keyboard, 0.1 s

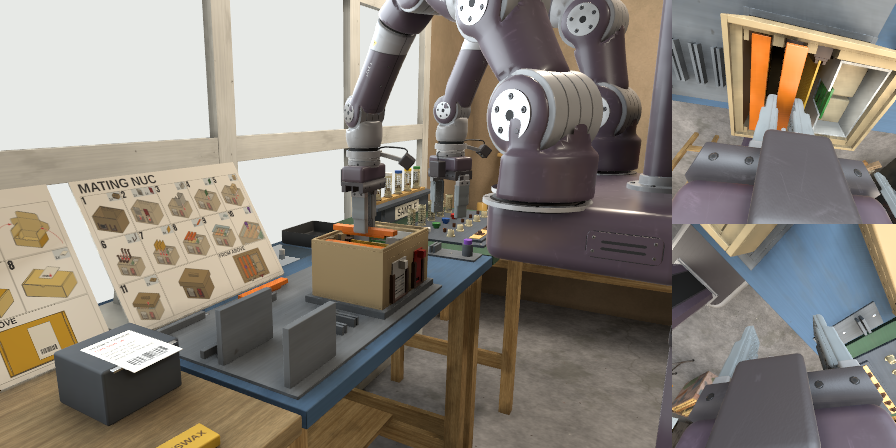R 257 224 1168, 0 100 0, -47 0 88, 70. L 55 226 1016, 1 100 0, 54 0 84, 19. Base. Camera 379, 0 21 98, 100 1 0

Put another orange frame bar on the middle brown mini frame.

L> f5 x19
